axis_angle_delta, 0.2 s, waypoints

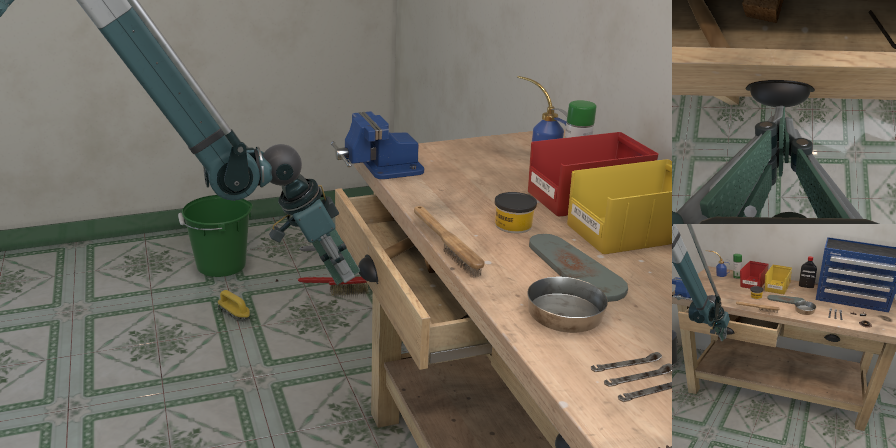R 717 669 48, 31 31 -90, 71 -71 0, 0. Camera 1467 -664 931, -45 77 -45, 87 50 -1

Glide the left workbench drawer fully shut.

position: 3.6 3.6 -0.2; rotation: 0.77 -0.64 0.00 2.7
